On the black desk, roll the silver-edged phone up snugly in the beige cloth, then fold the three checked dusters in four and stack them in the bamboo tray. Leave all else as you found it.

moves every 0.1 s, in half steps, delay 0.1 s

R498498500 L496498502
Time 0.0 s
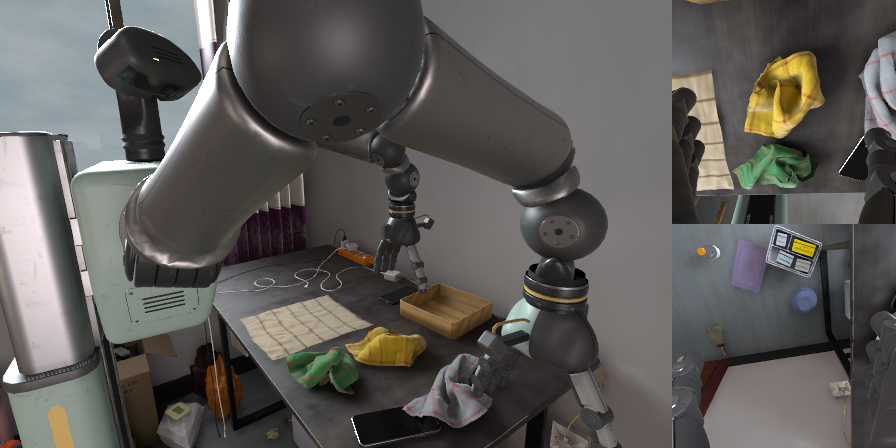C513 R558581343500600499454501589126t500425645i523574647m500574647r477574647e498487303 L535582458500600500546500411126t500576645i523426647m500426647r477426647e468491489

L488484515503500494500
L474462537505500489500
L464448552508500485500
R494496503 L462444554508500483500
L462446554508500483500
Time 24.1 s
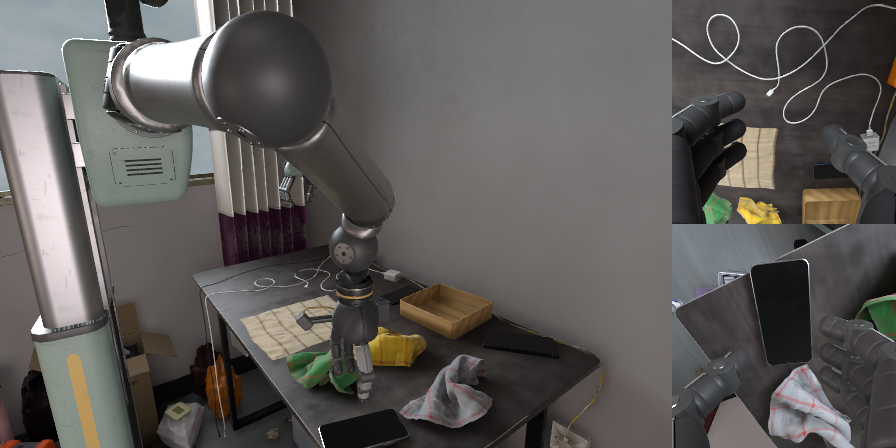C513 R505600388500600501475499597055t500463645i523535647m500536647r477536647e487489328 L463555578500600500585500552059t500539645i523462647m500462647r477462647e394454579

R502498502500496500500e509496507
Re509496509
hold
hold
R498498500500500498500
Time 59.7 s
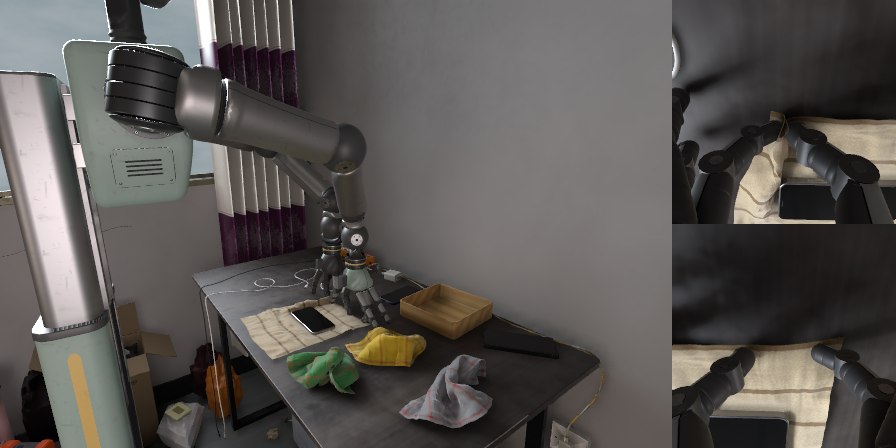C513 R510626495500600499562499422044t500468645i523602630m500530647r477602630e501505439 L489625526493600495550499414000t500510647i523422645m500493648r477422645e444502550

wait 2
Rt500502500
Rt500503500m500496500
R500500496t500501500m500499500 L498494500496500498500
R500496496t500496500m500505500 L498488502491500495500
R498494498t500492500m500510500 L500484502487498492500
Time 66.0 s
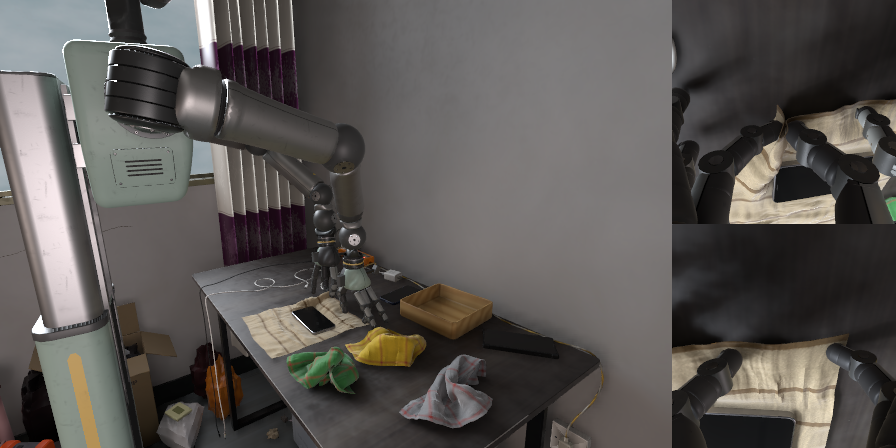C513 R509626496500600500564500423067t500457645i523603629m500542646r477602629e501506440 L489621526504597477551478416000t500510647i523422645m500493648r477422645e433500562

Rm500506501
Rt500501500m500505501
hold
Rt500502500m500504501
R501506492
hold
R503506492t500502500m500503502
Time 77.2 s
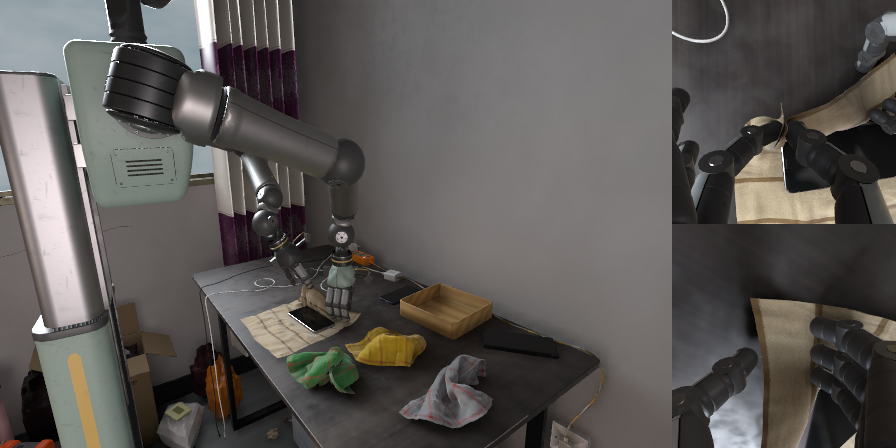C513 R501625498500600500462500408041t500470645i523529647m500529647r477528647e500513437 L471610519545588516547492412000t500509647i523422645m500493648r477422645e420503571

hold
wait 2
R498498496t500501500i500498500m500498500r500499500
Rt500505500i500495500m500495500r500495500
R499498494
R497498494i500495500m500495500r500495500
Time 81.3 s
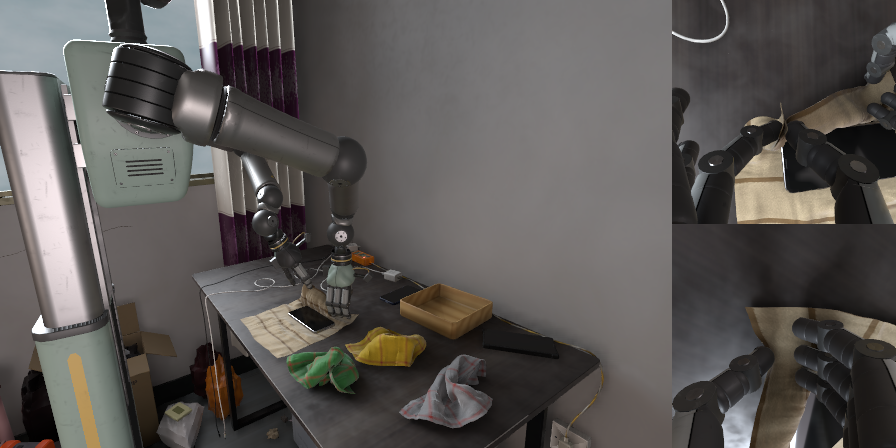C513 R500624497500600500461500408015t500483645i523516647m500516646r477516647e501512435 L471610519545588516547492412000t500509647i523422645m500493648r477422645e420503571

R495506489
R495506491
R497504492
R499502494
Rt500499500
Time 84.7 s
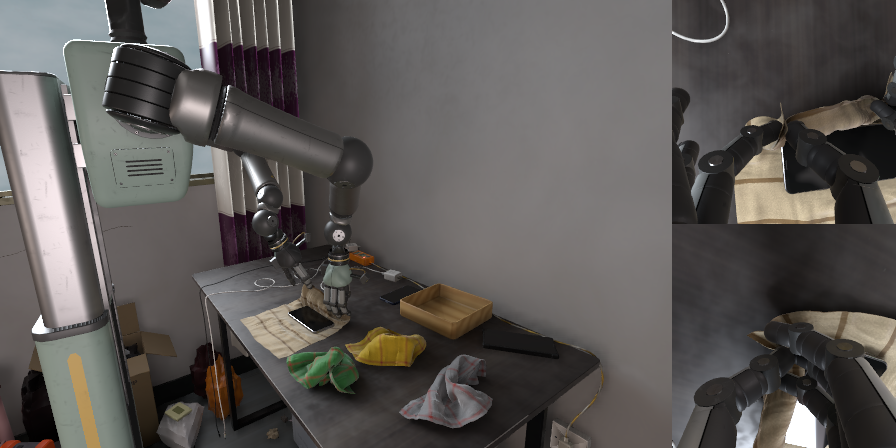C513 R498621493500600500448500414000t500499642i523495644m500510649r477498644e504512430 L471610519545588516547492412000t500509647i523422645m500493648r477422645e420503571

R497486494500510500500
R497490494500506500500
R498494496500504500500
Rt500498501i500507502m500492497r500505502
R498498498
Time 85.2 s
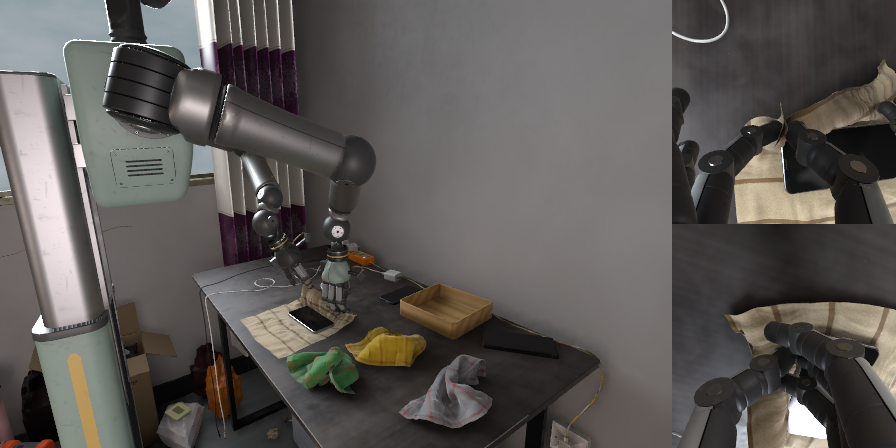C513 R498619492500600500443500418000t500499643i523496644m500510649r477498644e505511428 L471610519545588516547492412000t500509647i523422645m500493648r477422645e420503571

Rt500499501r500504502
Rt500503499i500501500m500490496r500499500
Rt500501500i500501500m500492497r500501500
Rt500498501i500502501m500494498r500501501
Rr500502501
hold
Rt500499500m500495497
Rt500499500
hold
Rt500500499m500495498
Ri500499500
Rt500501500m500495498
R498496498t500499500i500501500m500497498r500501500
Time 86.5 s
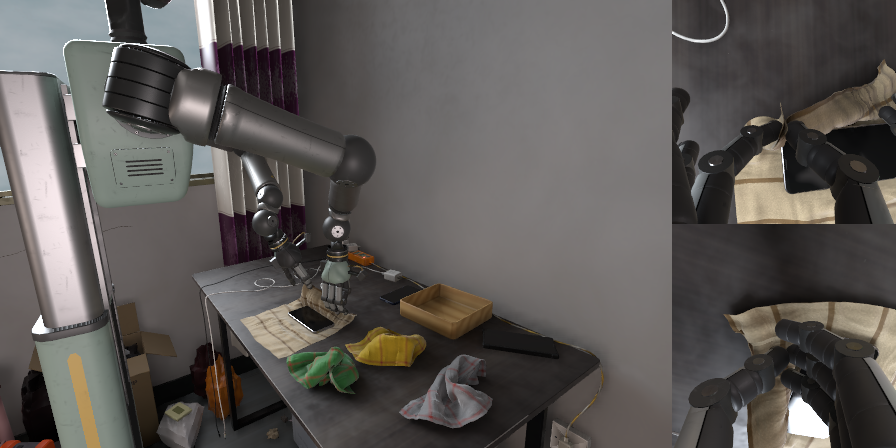C513 R498619492500600500443500418000t500495643i523503646m500509648r477503646e505511428 L471610519545588516547492412000t500509647i523422645m500493648r477422645e420503571

R498492498t500487502i500513501m500508499r500513501
R500486500498498502500t500472502i500522501m500520500r500522501
R500478500496498502500t500468501i500533500m500525499r500526500
R498474502496498504500t500474500r500526500
R496472504494498503500m500515499
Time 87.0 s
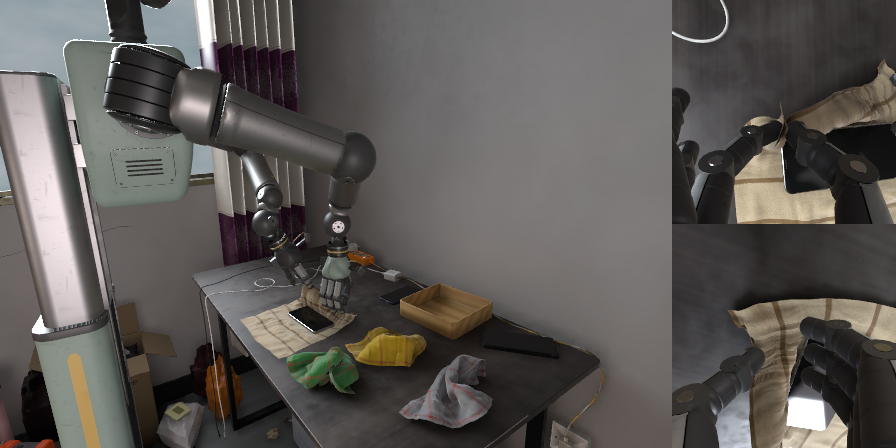C513 R498615493498600498444497417045t500467645i523531647m500530647r477528647e505509430 L471610519545588516547492412000t500509647i523422645m500493648r477422645e420503571

R495476507493496505500
R492482515491494505500t500497500
R490490521489496505500m500502500
R489496525491496505500
R489500527493496505500e466494552
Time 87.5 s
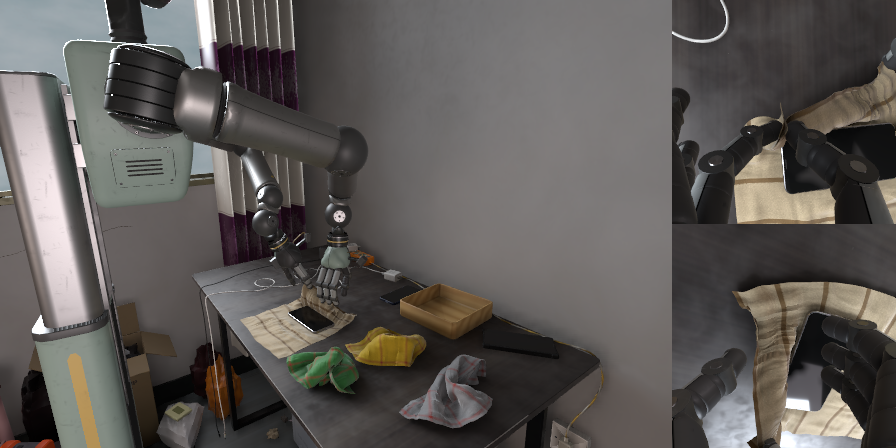C513 R496611498494599490448488416060t500460645i523538647m500538647r477538647e500507440 L471610519545588516547492412000t500509647i523422645m500493648r477422645e420503571

R487504525493496505500e461490556
R490508521494498503500e460494552
R495516511
R498524502
R498526498
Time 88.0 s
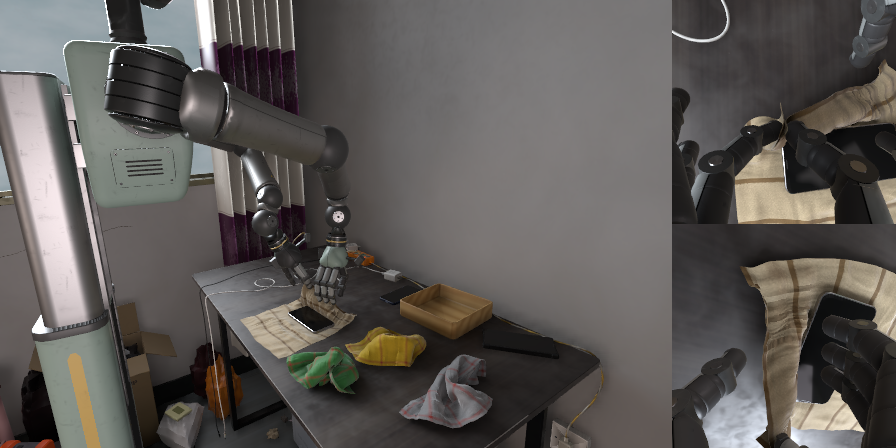C513 R494615503491599485450483415060t500460645i523538647m500538647r477538647e492507450 L471610519545588516547492412000t500509647i523422645m500493648r477422645e420503571

R498526498
R498526498
R498522498
R498516498
R498510498
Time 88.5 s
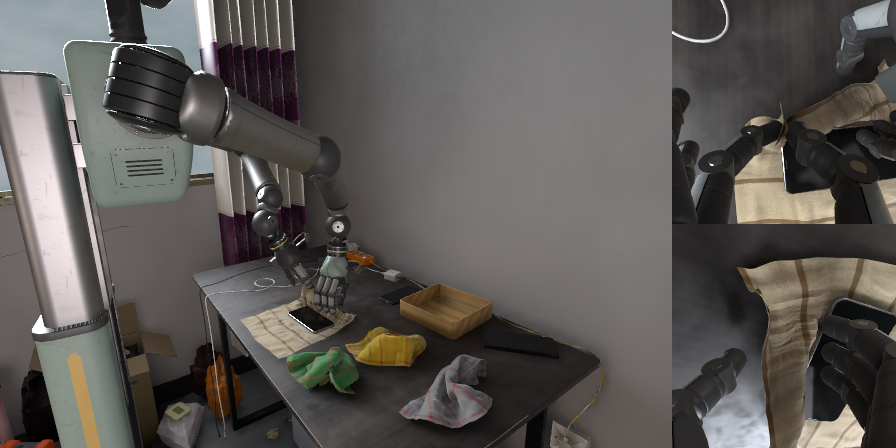C513 R494622503491599485450483415060t500460645i523538647m500538647r477538647e488511452 L471610519545588516547492412000t500509647i523422645m500493648r477422645e420503571

hold
hold
hold
R496498496
R491498493
R485498488
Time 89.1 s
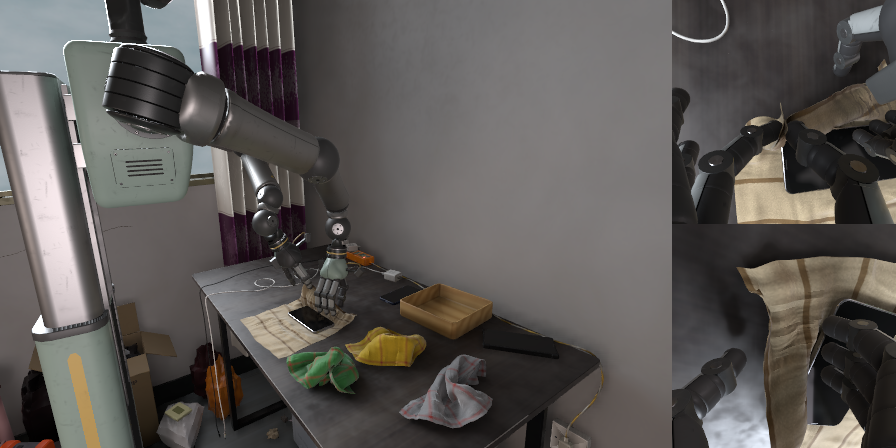C513 R493622502491599485450483415060t500460645i523538647m500538647r477538647e488512452 L471610519545588516547492412000t500509647i523422645m500493648r477422645e420503571

R483498486
R482500484
R482500484
R482498484500498502500
R486498482
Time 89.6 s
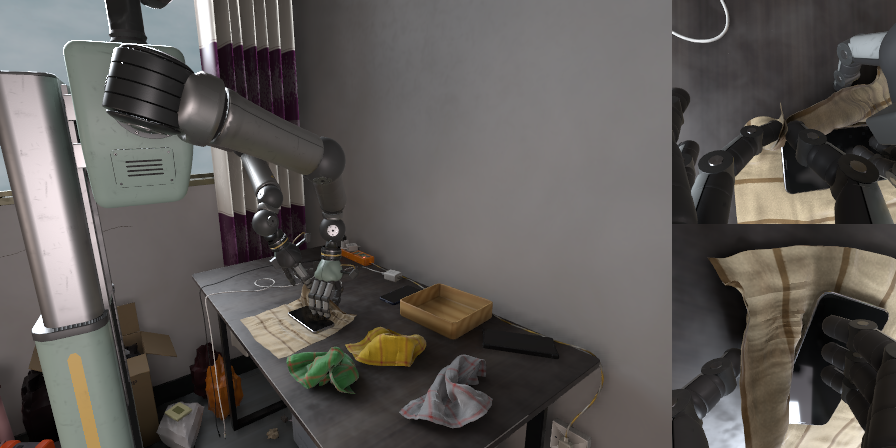C513 R489623499491599485450483415060t500460645i523538647m500538647r477538647e492512448 L471610519545588516547492412000t500509647i523422645m500493648r477422645e420503571

R486498480
R488498479
R492498479
R497498477
R499500476
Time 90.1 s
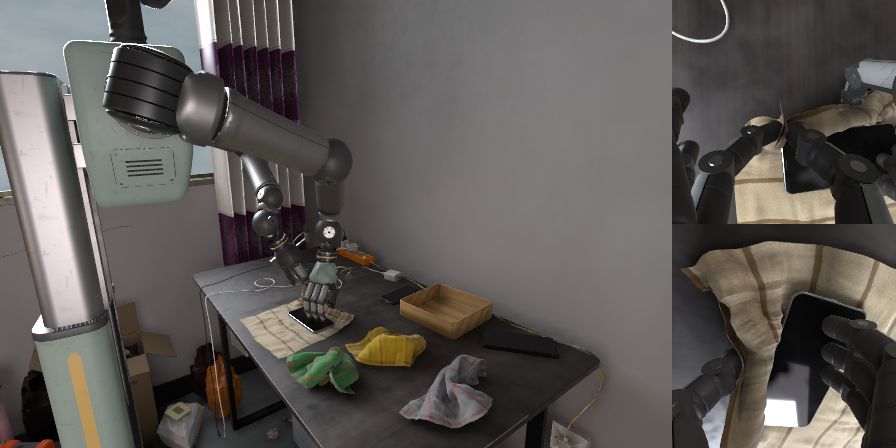C513 R486623494491598485450483415060t500460645i523538647m500538647r477538647e495512443 L471610519545588516547492412000t500509647i523422645m500493648r477422645e420503571

R501500476
R505498476
R506498479
R506498479
R506498479
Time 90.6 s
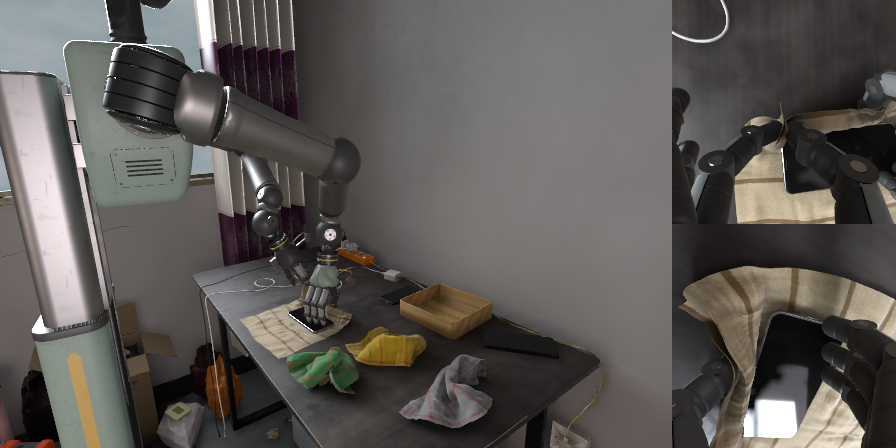C513 R487623489491598485450483415060t500460645i523538647m500538647r477538647e499512438 L471610519545588516547492412000t500509647i523422645m500493648r477422645e420503571

R510498479
R510498481
R510498479
R508498479
R506500483
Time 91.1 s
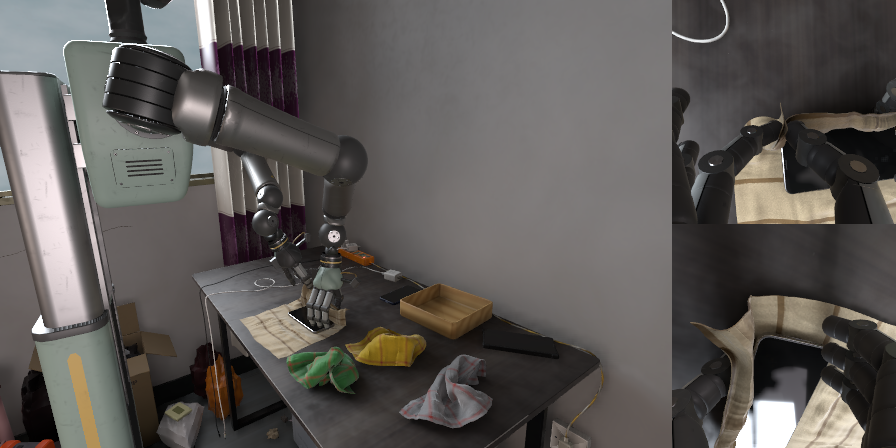C513 R490623484491598485450483415060t500460645i523538647m500538647r477538647e502511434 L471610519545588516547492412000t500509647i523422645m500493648r477422645e420503571

R505500489
R503498494
hold
R498498498
hold
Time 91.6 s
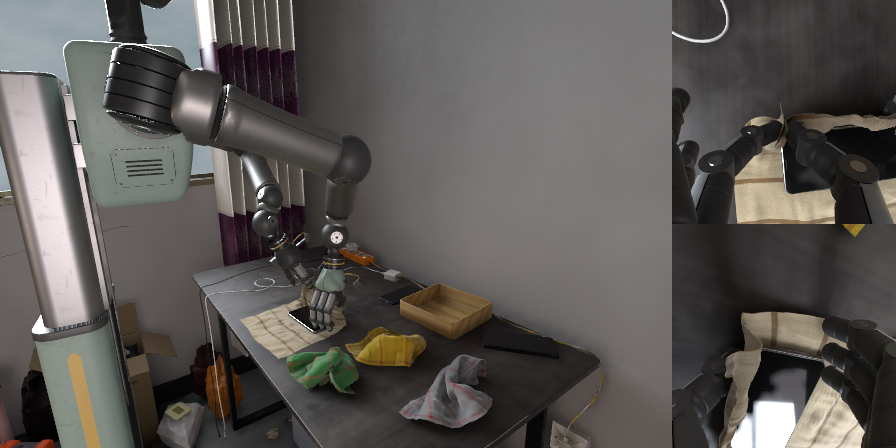C513 R491623482491598485450483415060t500460645i523538647m500538647r477538647e503511432 L471610519545588516547492412000t500509647i523422645m500493648r477422645e420503571

Rt500498500i500502500m500502500r500502500
R496496496500504500500t500495500i500505500m500505500r500505500 L496500496500500498500
R494490495500506500500t500492500i500509500m500508500r500508500 L491502493
R491486493500510500500t500491500i500509500m500508500r500508500 L485504490504500496500
R489484491500512498500 L483508490505498494500
R487486488500514498500 L483510488505498493500
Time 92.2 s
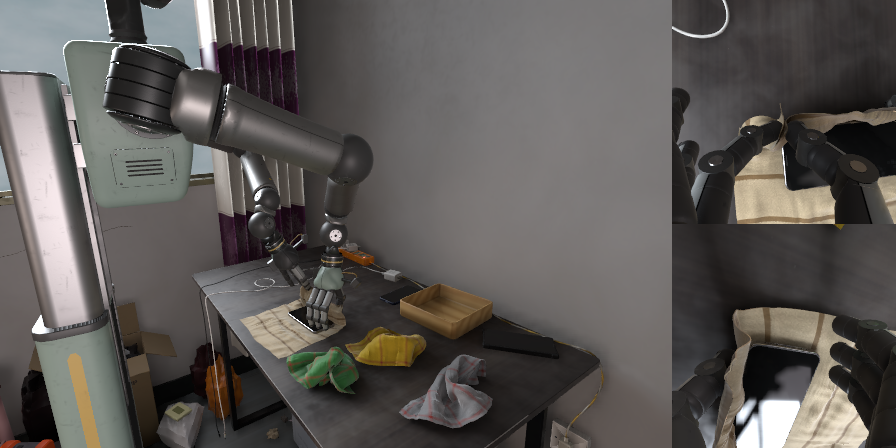C513 R489620481490598486445483419076t500452645i523547647m500546647r477546647e504511430 L469612517547586518547492412000t500509647i523422645m500493648r477422645e420505570

R485490490500516500500 L483508488507500493500
R481496490502516500500 L483510490507500495500
R479498490502514498500 L485510492504498496500
R479500490502514498500 L485510490504498496500
R479500490502514498500 L487512490506498497500
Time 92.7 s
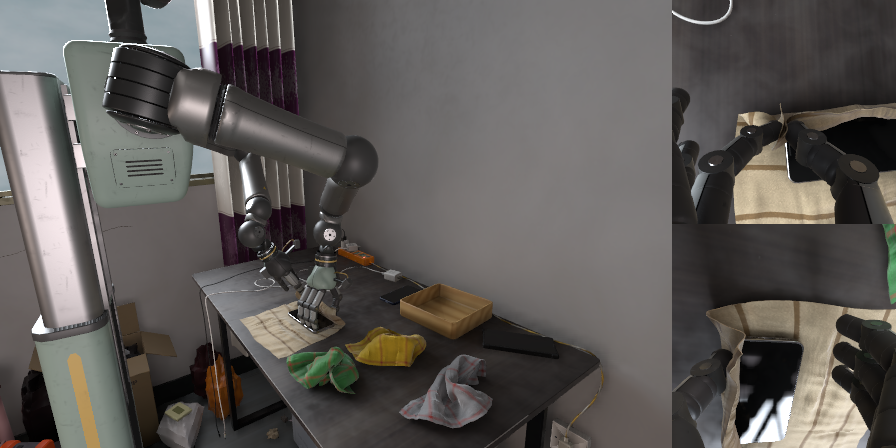C513 R485619479490599488433484427079t500450645i523548647m500547647r477547647e506512426 L465615515551583522547495412000t500509647i523422645m500493648r477422645e422508567

R479502490502514498500 L489512493506498497500
R479502490502514498500 L489512493504498496500
R479502488 L489512493504498496500
R479500488 L489514493506498497500
R481500488 L491514493506496499500
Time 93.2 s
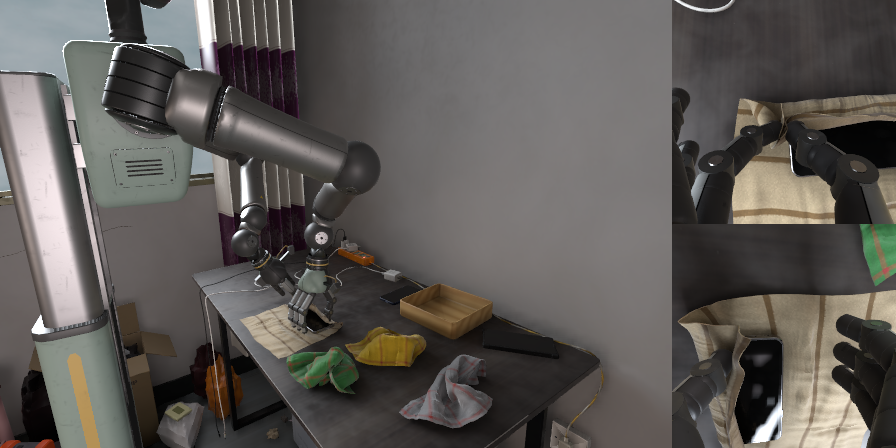C513 R479620476490599491427486433079t500450645i523548647m500547647r477547647e506514422 L462618513553580528549498413000t500509647i523422645m500493648r477422645e425513563

R481502488 L491516495506496499500
R483502488 L492514497
R489500491 L494508495502498500500
R494500495 L496504498502498500500
hold
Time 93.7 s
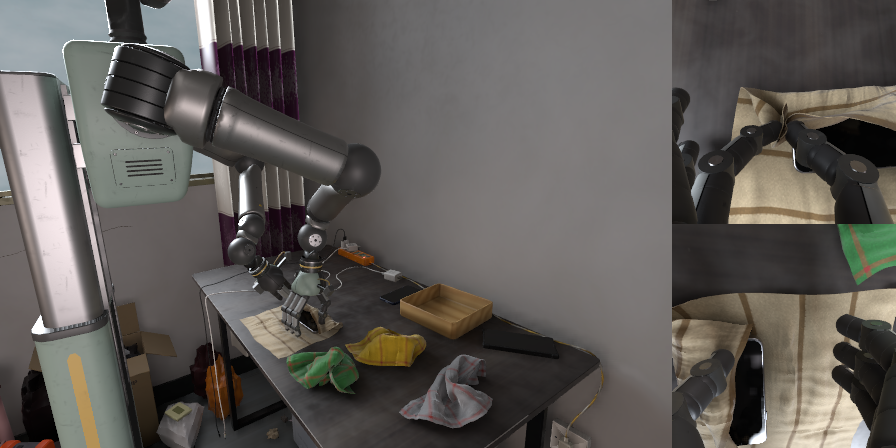C513 R476621474490599491427486433079t500450645i523548647m500547647r477547647e506515421 L460622513552579532551501414000t500509647i523422645m500493648r477422645e424519561

L500498498
hold
hold
L494498499
L490500501t500483492m500523488
L488502501t500492495i500494497m500513492r500494497
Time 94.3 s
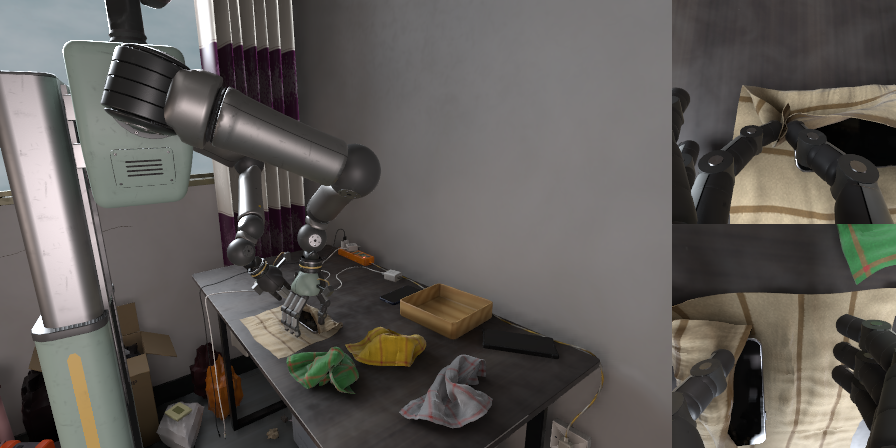C513 R476621474490599491427486433079t500450645i523548647m500547647r477547647e506515421 L460622513552579532551501414000t500509647i523422645m500493648r477422645e424518561

L488502501t500508498i500486492m500494497r500486492
L492500503t500519499i500481489m500481499r500481489
L494498503t500521499i500483489m500478500r500483489
L496498502i500488491m500483501r500488491
L498498504t500508500
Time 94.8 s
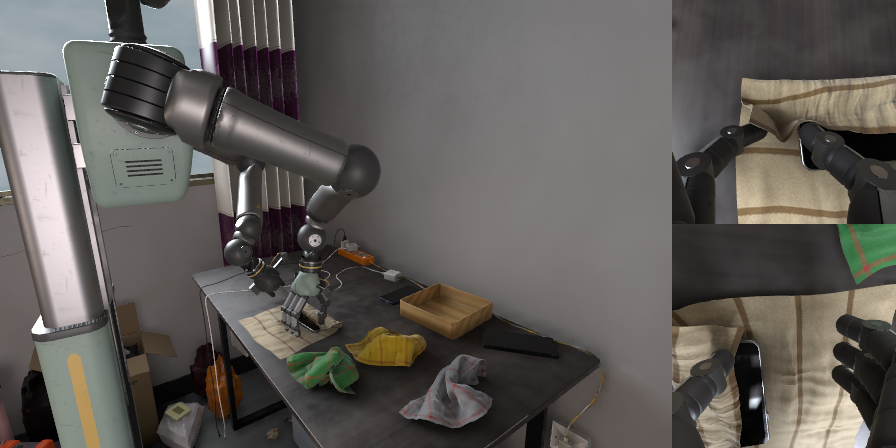C513 R476621474490599491427486433079t500450645i523548647m500547647r477547647e506515421 L458622514552579532551501414035t500527645i523401633m500474647r477401633e425517561

L496500504t500503500i500496496m500498500r500496496
L496498502i500498498r500498498
L494496499
L492494497t500502500i500497497m500499500r500497497
L488490497t500505500m500495500
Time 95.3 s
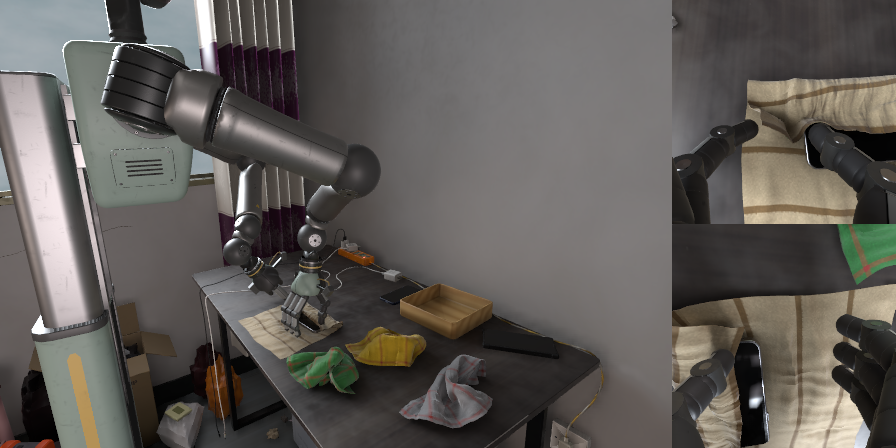C513 R476621474490599491427486433079t500450645i523548647m500547647r477547647e506515421 L457622514552579532551501414040t500530645i523400631m500472647r477400631e426516561

L486488496t500508500m500492500
L492490497t500509500m500491500
hold
hold
L498500498
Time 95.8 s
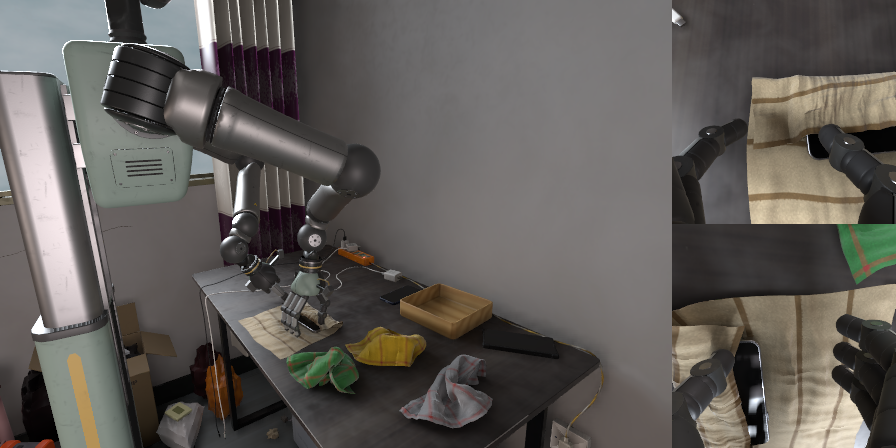C513 R476621474490599491427486433079t500450645i523548647m500547647r477547647e506515421 L455620514552579532551501414059t500539645i523400631m500462647r477400631e424516562

hold
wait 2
L494494495500500502500t500503500m500497500
L489490493497500506500t500505500m500495500
L483484492495500507500t500505500
L479478490493500509500
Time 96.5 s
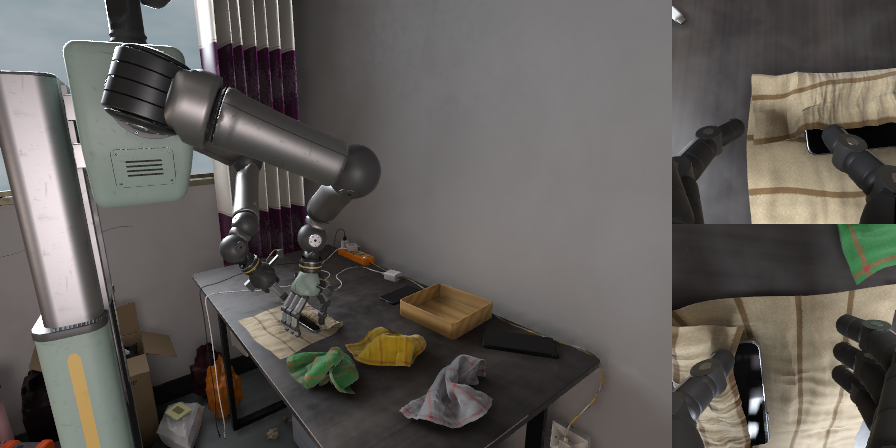C513 R476621474490599491427486433079t500450645i523548647m500547647r477547647e506515421 L454619513550581531551501414065t500542645i523400631m500459647r477400631e418518565

L481476490493500511500
L485474490495502511500
L489474493495502511500
L493476493495500507500
L496480500498498504500
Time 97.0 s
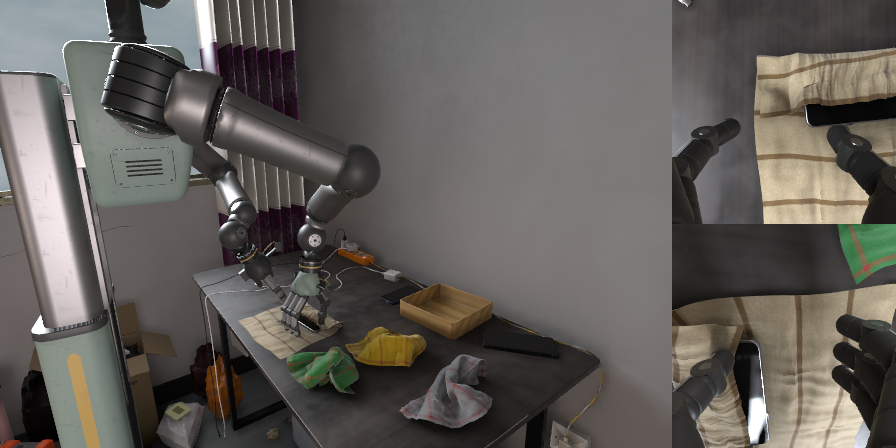C513 R476621474490599491427486433079t500450645i523548647m500547647r477547647e506515421 L449613511541588525550501414069t500544645i523400631m500457647r477400631e389533567

L503480492498500504500
L501480492496500504500
L496480498498500504500
L500478496498500504500
L494484501498498504500
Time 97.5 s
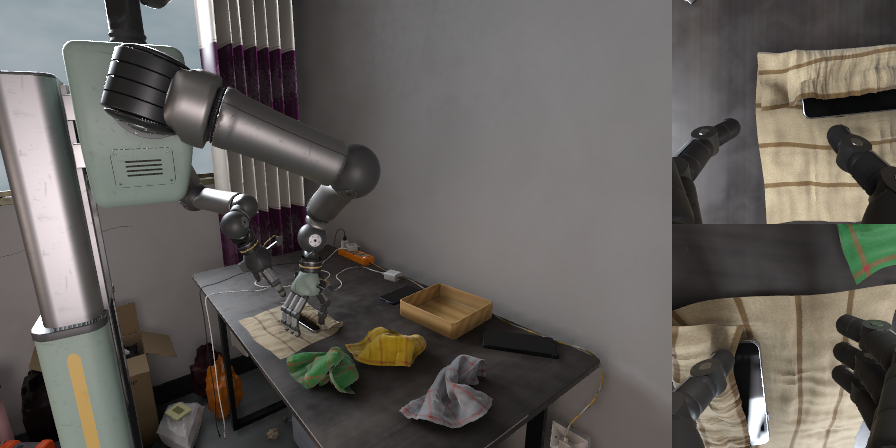C513 R476621474490599491427486433079t500450645i523548647m500547647r477547647e506515421 L449608510537590521549500413069t500544645i523400631m500457647r477400631e367553547

L496482502500498504500
L498482504500498504500e442550357
L494484501499498506500e456532372
L496484502500498504500e476520389
L496492502e491510435
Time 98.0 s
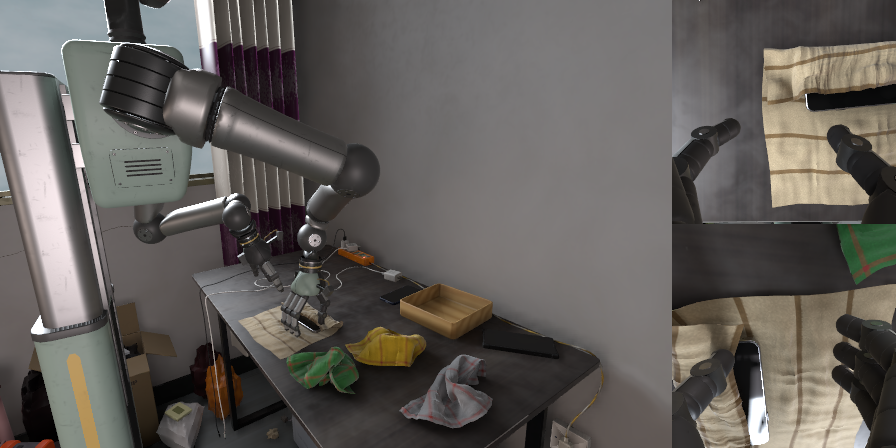C513 R476621474490599491427486433079t500450645i523548647m500547647r477547647e506515421 L447604510533593519550500413069t500544645i523400631m500457647r477400631e353564511

Le500502486
L500496500
hold
Rt500503500i500498500m500499500r500499500
R498492498502502498500t500507500i500494500m500495500r500496500
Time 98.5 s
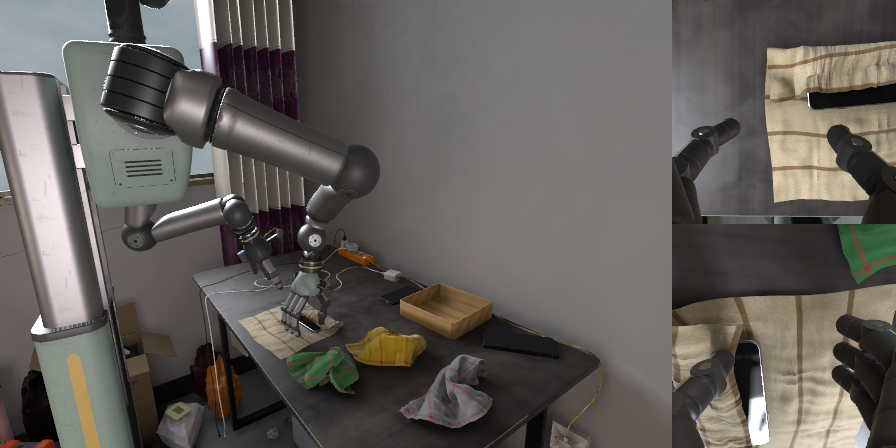C513 R476621474490599491427486433079t500450645i523548647m500547647r477547647e506515421 L447603511532593520550501414069t500544645i523400631m500457647r477400631e352564510

R498486498t500510500i500491500m500492500r500492500
R496480500502502496500t500511500i500489500m500489500r500489500
R492476503505502494500i500488500m500488500r500489500
R485478506507502495500t500509500i500488500m500488500r500489500
R479480510507502493500t500510500i500488500m500488500r500489500
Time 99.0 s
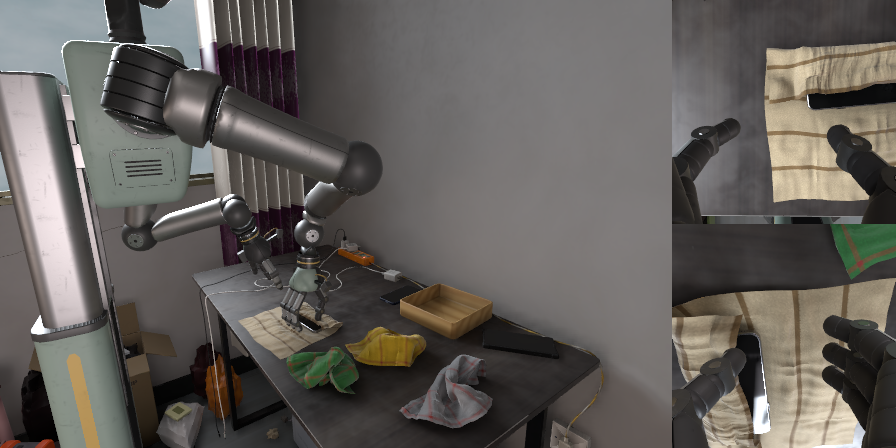C513 R475616475493600494425491434056t500462645i523535647m500535647r477536647e507514420 L447603511532593520550501414069t500544645i523400631m500457647r477400631e353564510

R474488513505502493500t500511500i500490500m500494500r500489500
R470496517505502493500t500505500i500495500m500494500r500494500
R470502519505502494500t500506499i500496500m500496499r500495499
R470502519505502494500t500503499i500499500m500498499r500498499e487504527
R470502517505502494500t500507498i500497499m500497499r500496499
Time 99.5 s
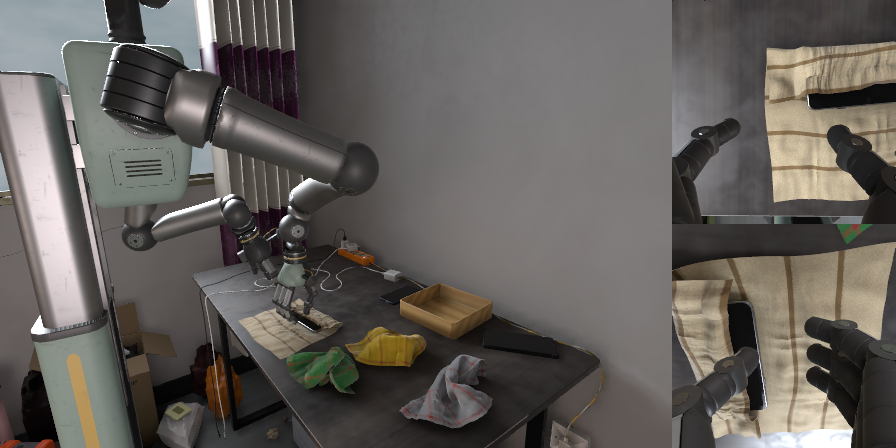C513 R467615480500600499424499436034t500472645i523524647m500524646r477524647e505515425 L447603511532593520550501414069t500544645i523400631m500457647r477400631e353564510

R470502517505502494500t500503500i500499500m500499500r500499500
R470504515505502494500t500503500i500498500m500499500r500498500
R472506515505502494500t500507498i500496499m500496499r500496499
R483516508505502494500t500501500i500499500m500500501r500499500
R492524503t500499501i500501501m500500501r500501501
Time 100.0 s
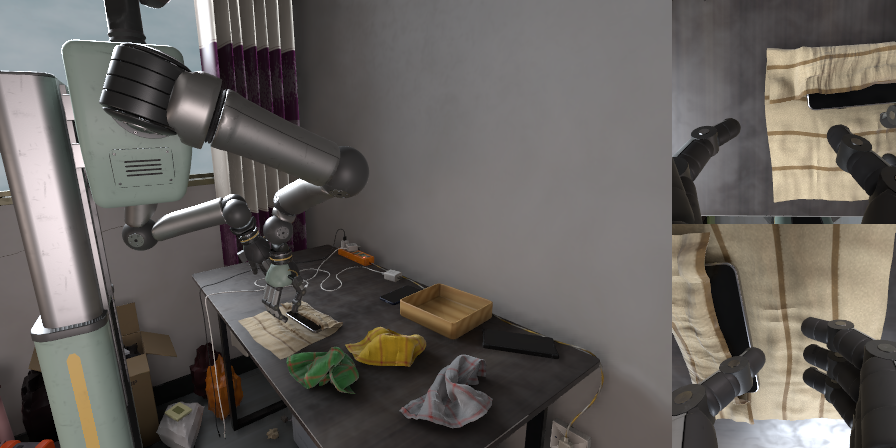C513 R460617484504600503423505437026t500478644i523521646m500522646r477521646e501518431 L447603511532593520550501414069t500544645i523400631m500457647r477400631e353564510

R496526500r500503501
R498524500i500502500
R500518498r500501500
R498512498
R498506498
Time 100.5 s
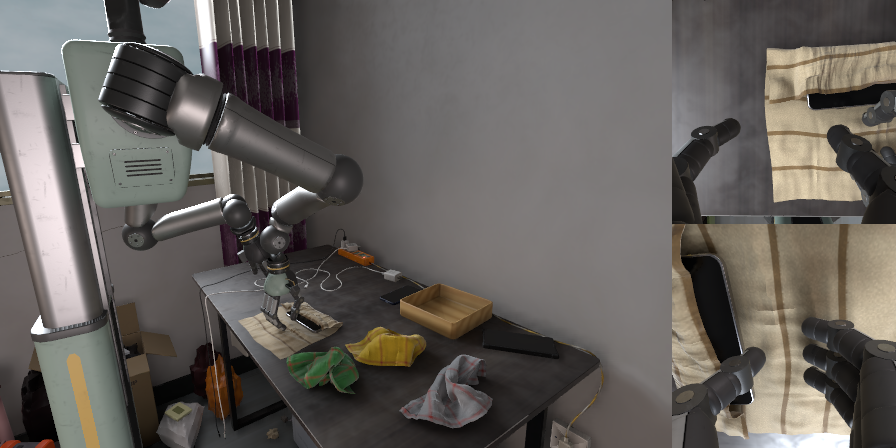C513 R460623484505600504423506437029t500476645i523523646m500523647r477523647e499521431 L447603511532593520550501414069t500544645i523400631m500457647r477400631e353564510

hold
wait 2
R500500498
R500502498
R500504498
R498504498
